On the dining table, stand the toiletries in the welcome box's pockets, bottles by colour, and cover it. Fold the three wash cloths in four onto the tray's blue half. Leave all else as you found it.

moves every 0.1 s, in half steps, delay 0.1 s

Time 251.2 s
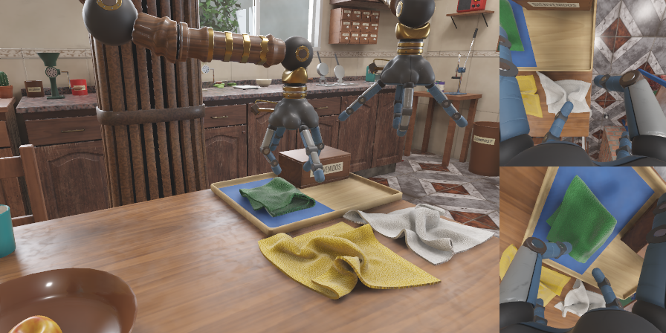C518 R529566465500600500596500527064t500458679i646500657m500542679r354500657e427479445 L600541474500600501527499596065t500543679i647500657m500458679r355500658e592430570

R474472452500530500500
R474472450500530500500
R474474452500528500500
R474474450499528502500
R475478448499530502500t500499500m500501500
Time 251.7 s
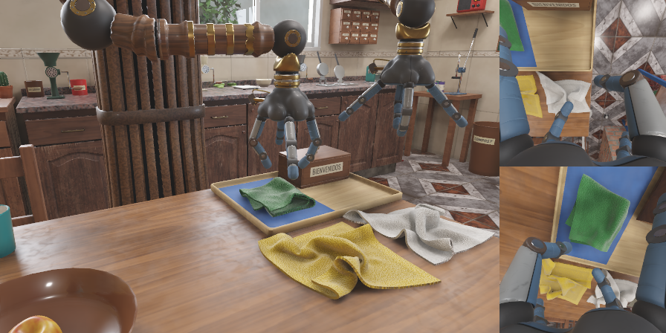C518 R522559452500600500600500499064t500458679i646500657m500542679r354500657e418481442 L600541474500600501527499596065t500543679i647500657m500458679r355500658e592430570

R477484448500530500500
R479492447500528500500
R483498448499528502500
R485502448498530501500
R485506448498530499500
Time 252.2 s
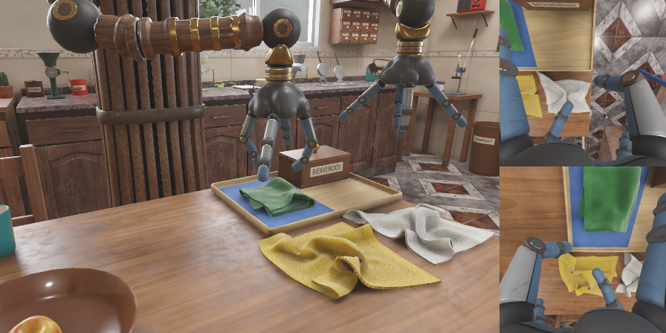C518 R517555437500600501596500471065t500458679i646500657m500542679r354500657e412482441 L600541474500600501527499596065t500543679i647500657m500458679r355500658e592430570

R487508449500530500500e497494489
R486508451500530500500e501492488
R485508448498528499500e501494490
R485508448498528499500
R486508451500528500500
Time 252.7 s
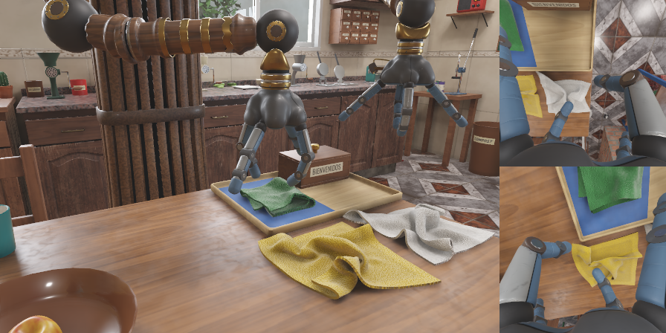C518 R514558422500600500583500444065t500458679i646500657m500543679r354500657e410482439 L600541474500600501527499596065t500543679i647500657m500458679r355500658e592430570

R489504456500526500500
R489504464498522499500
R490504475498516499500
R492502483500510500500
R496498491
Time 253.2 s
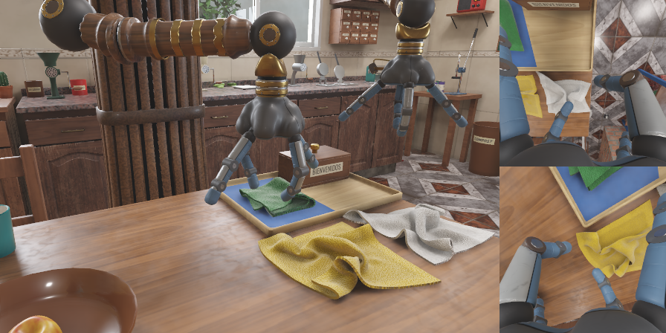C518 R511560411499600500568501427066t500458679i646500657m500543679r354500657e410481438 L600541474500600501527499596065t500543679i647500657m500458679r355500658e592430570

hold
R498500501498500499500
hold
hold
R498504499501502498500
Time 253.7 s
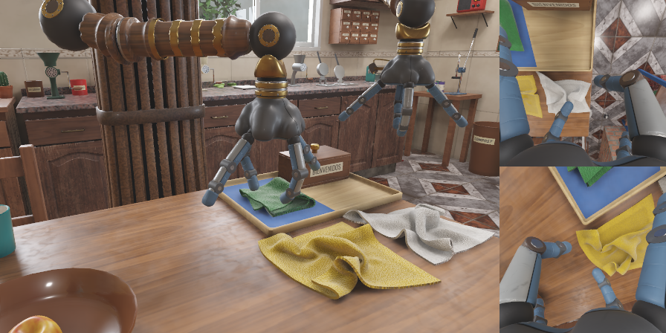C518 R511560410499600500567500426066t500458679i646500657m500543679r354500657e410481438 L600541474500600501527499596065t500543679i647500657m500458679r355500658e592430570

R499514498501504498500
R499524496500508500500
R502534492500510500500
R505544491501512498500
R503550488499514498500
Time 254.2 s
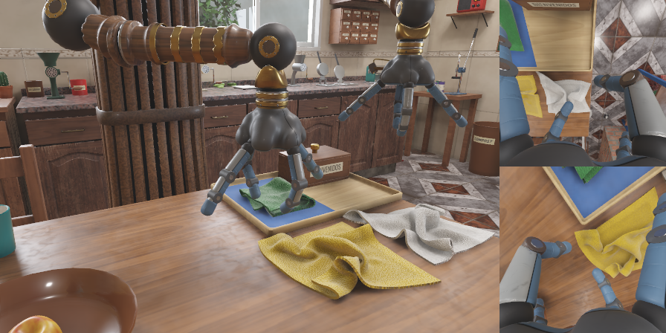C518 R512566409500600500563500422066t500458679i646500657m500543679r354500657e412481439 L600541474500600501527499596065t500543679i647500657m500458679r355500658e592430570

R503552488498514499500
R503550490501514498500
R502540494501508498500
R499532498
R499526498
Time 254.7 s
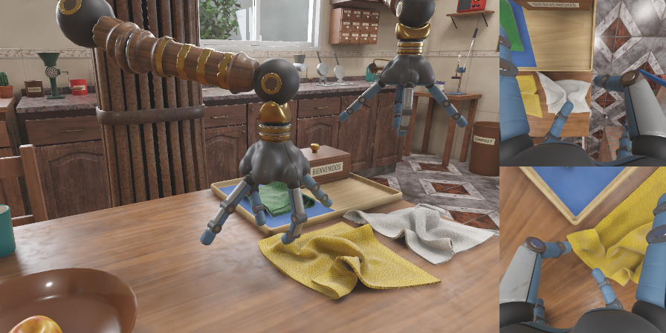C518 R513580406500600501553501415066t500458679i646500657m500543679r354500657e419479440 L600541474500600501527499596065t500543679i647500657m500458679r355500658e592430570

R500524500
R498520499
R498518499
R498514499
R498508499
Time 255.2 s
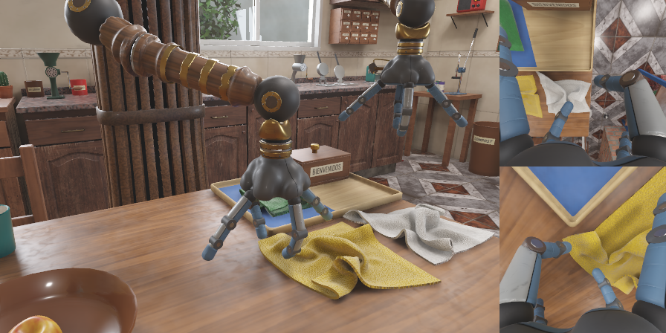C518 R514587405500600501553500415066t500458679i646500657m500543679r354500657e422478440 L600541474500600501527499596065t500543679i647500657m500458679r355500658e592430570

hold
hold
hold
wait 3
R495496503
hold
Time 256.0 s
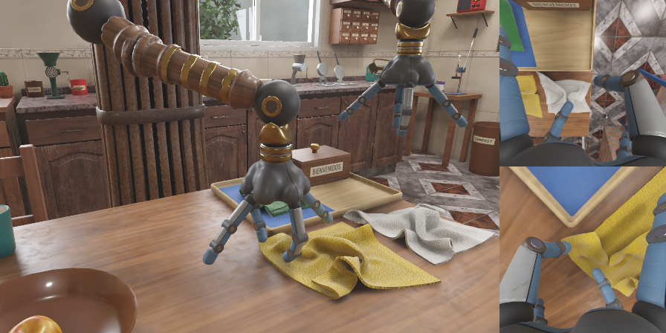C518 R514588405500600500553500415066t500458679i646500657m500543679r354500657e423478440 L600541474500600501527499596065t500543679i647500657m500458679r355500658e592430570

hold
hold
R496500499
hold
R496504499
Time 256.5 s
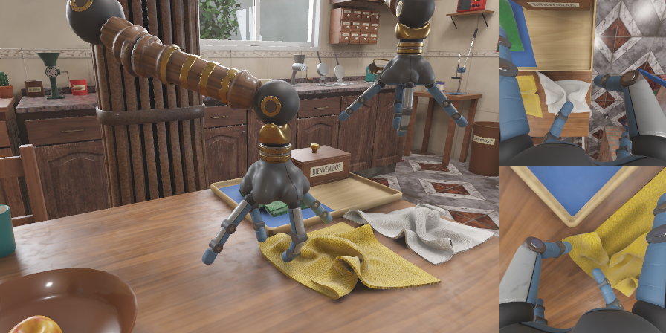C518 R513588405500600500553500415066t500458679i646500657m500543679r354500657e423478441 L600541474500600501527499596065t500543679i647500657m500458679r355500658e592430570

R496508501
R496506501
hold
hold
hold
R498502501
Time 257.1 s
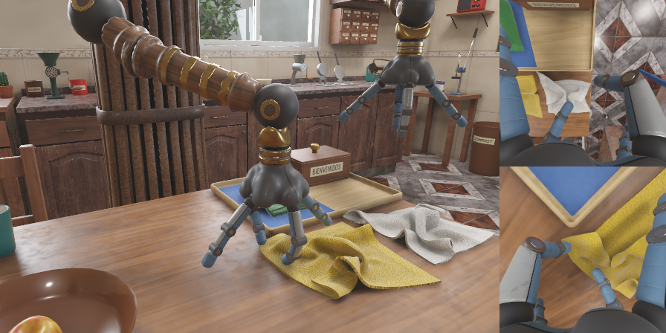C518 R513590405500600500553500415065t500458679i646500657m500542679r354500657e423478441 L600541474500600501527499596065t500543679i647500657m500458679r355500658e592430570

Rt500499500
hold
Rm500501501
hold
R495500503
Rm500502501
hold
Rt500501500m500498500
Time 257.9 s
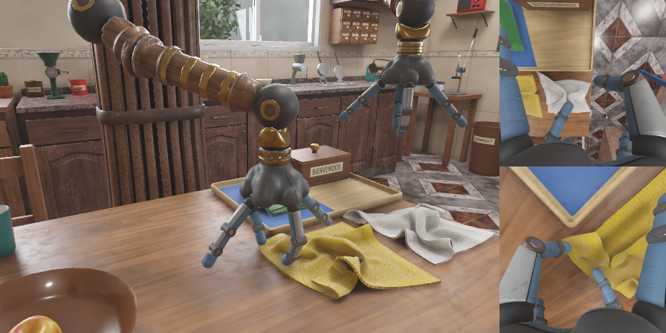C518 R513590405501600500553500415066t500457679i646500657m500542679r354500657e423478441 L600541474500600501527499596065t500543679i647500657m500458679r355500658e592430570

Rt500504499i498500502m500493498r502500502
R496502501t500507498i494500505m500489496r505500505
Rt500507498i492500507m500489497r508500506
R498500501i492500507r508500506
Rt500503499i492500506m500496499r508500506
R498500501t500503499i492500506m500496499r508500505
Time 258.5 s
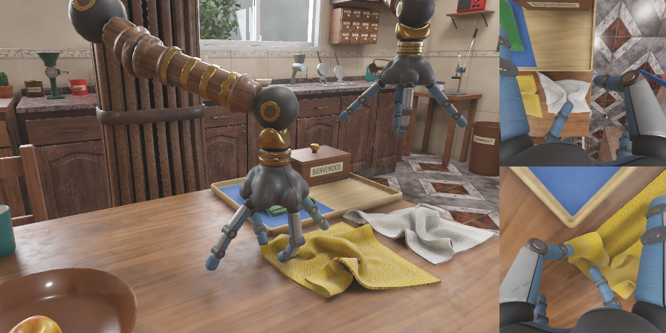C518 R513590405500600500553500415047t500465677i638500664m500531676r363500664e424478441 L600541474500600501527499596065t500543679i647500657m500458679r355500658e592430570

Rt500502500i492500505m500498500r508500505
Ri492500505r508500505
R496500501t500499501i495500503m500502501r507500504
Rt500499501i496500502m500503501
R498502501t500498501i499500500m500504502r502500502
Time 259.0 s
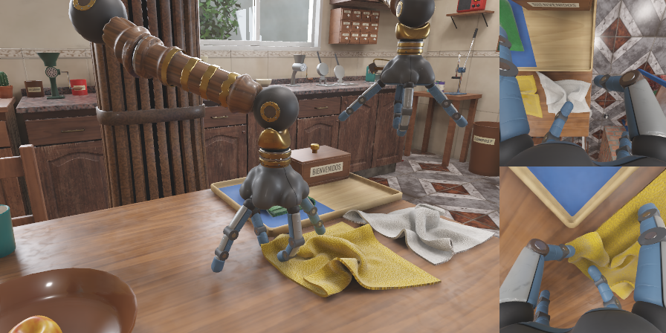C518 R513590405500600500553500415043t500467676i627500672m500529676r374500671e424478441 L600541474500600501527499596065t500543679i647500657m500458679r355500658e592430570

Ri503500498m500504502r496500498
Rt500497502i507500495r492500496
R496502501t500500501i507500495m500500501r492500495
Rt500503499i499500500m500496499r501500500
Rt500504499i493500504m500495499r507500504
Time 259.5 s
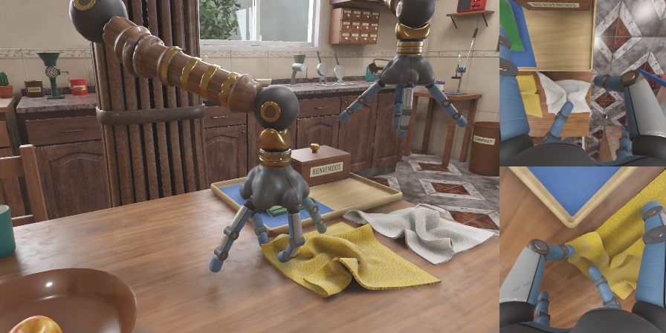C518 R513590405500600500553500415044t500467677i632500668m500530676r367500668e424477441 L600541474500600501527499596065t500543679i647500657m500458679r355500658e592430570

R496502501r508500505
Rt500502500i493500504m500497499r508500504
Rt500502500i493500504m500498500r508500504
Ri493500504m500498500r508500504
Rt500502500i493500504
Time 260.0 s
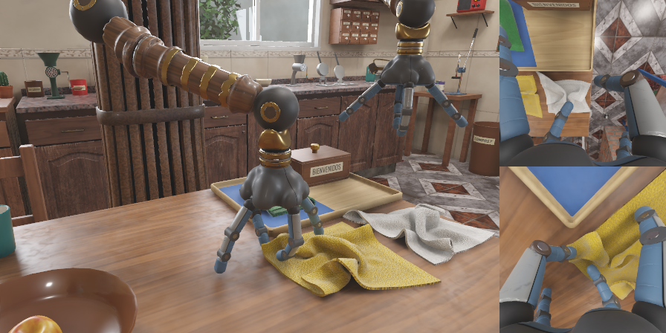C518 R513591405500600501553500415035t500471676i622500674m500525675r379500674e424478441 L600541474500600501527499596065t500543679i647500657m500458679r355500658e592430570

R496502501m500498500r504500502
Rt500502500m500498500
Rm500498500
Rm500498500
Rt500501500m500498500
Rt500501500
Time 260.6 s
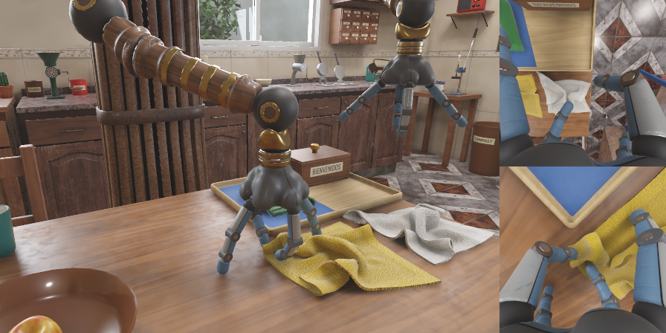C518 R513591405501600501553500415029t500474676i617500677m500522675r384500677e424478441 L600541474500600501527499596065t500543679i647500657m500458679r355500658e592430570

Rt500502500m500498500
R498502501
hold
Rt500501500m500498499
hold
Rt500501500
R496502501m500499500
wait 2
Rt500504499m500494498r499500500
Rt500505498i499500500m500492496
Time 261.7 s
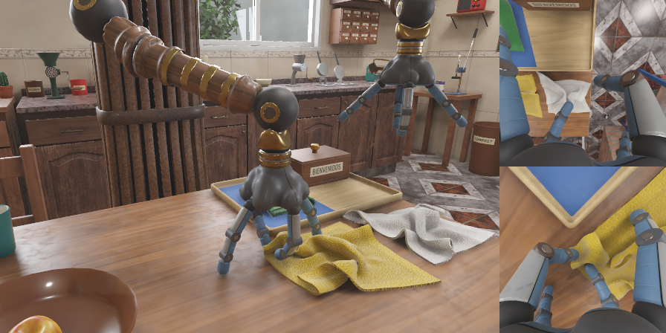C518 R513591405501600501553500415023t500477675i617500677m500519674r384500677e424477441 L600541474500600501527499596065t500543679i647500657m500458679r355500658e592430570

Rt500505498r501500500
Rt500504499m500495498
hold
R495502503t500502500m500497500
Rt500503499
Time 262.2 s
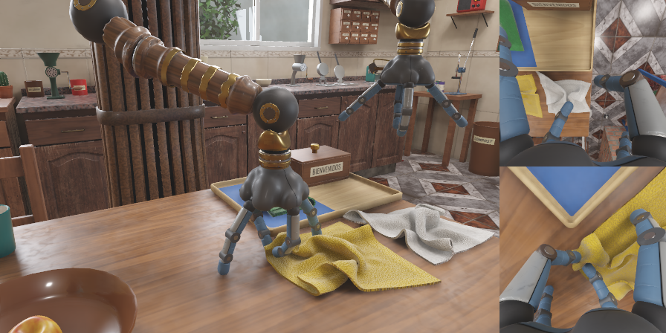C518 R513591405501600501553500415010t500483674i617500676m500512672r385500677e424478441 L600541474500600501527499596065t500543679i647500657m500458679r355500658e592430570

Ri498500501m500496498
R496502501t500503499m500496498
Rt500502500
hold
Rt500502500
R496504501m500496499
Rt500502499
R496502501t500502499
Rt500503499m501495498
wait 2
R495502503t500504498
Rm500495497
hold
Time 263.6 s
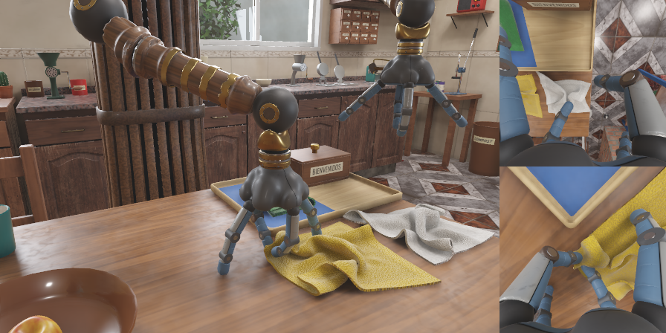C518 R513591405501600501553500415004t500486674i617500676m499509673r385500677e424478441 L600541474500600501527499596065t500543679i647500657m500458679r355500658e592430570

R496500501 L496498499
R494498500 L491498495
R494492500 L484500490
R492486498 L477502484
R490480497 L473502478
R488476497 L467502475e501506471
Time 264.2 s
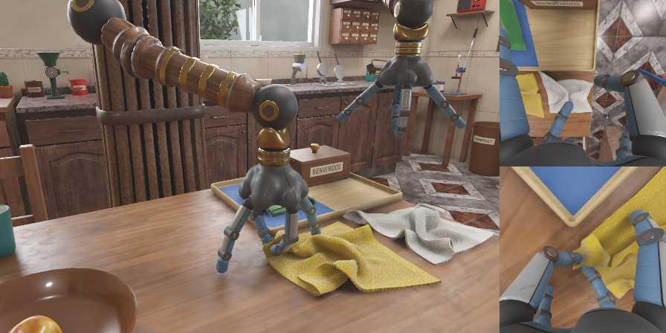C518 R513590404501600500553500415004t500486674i616500677m499509673r385500677e423478441 L598542472500600501527499596065t500543679i647500657m500458679r355500658e591431568

R489474495 L464504474e500506469
R488476493 L464504474e498512468
R482478489500496500500 L464504472e496514470
R475478485500488500500 L464506472e496514468
R470478480500484500500 L464504472e496512468
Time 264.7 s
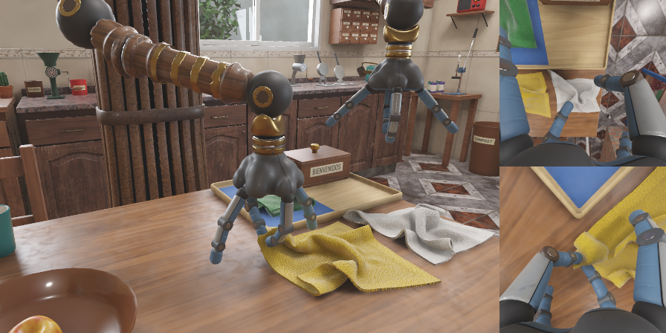C518 R510583402501600500554500416004t500486674i616500677m499509673r385500677e417480440 L589544465500600501526499596065t500543679i647500657m500458679r355500658e591433561

R465482476499482502500 L464504474e496514470
R465484474499480502500 L464504472e494512467
R465486474499478502500 L464506472498502499500e494512467
R465486474500480500500 L464504472
R465488476500480500500 L464504474
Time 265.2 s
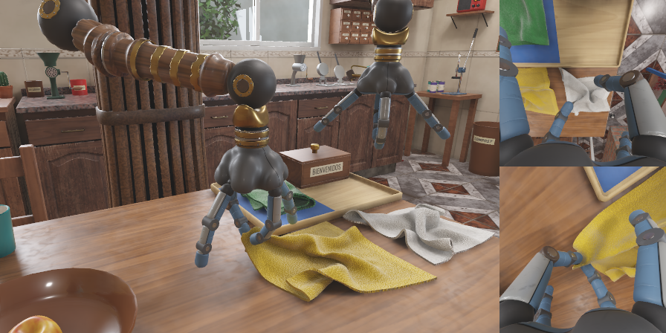C518 R500578395500600500570500429004t500486674i616500677m499509673r385500677e407482438 L579546456500600500527500596065t500543679i647500657m500458679r355500658e590437552

R465488476499480502500 L464504474
R463488476499482502500 L464506474
R463488476500482500500 L464506472
R463492478500482500500 L464504472
R463492478500482500500 L464504472
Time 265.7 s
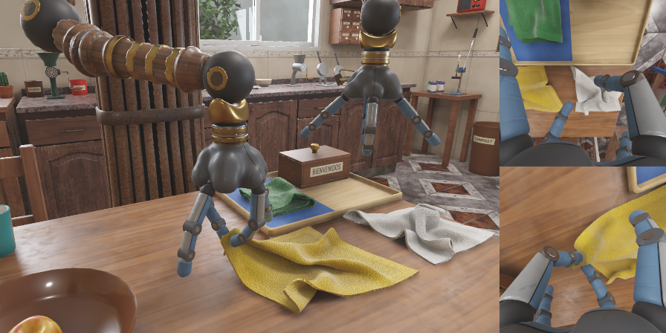C518 R492576388500600500581500442004t500486674i616500677m498509673r385500677e402482437 L570547449500600500527500596065t500543679i647500657m500458679r355500658e588440545

R461492477500484500500 L466504472e491508463
R460494479499484502500e477494486 L464504472e492506461
R462494479499484502500 L464504474e488510461
R461492477500484500500 L464504474e487510463
R461492477500482500500 L464506472
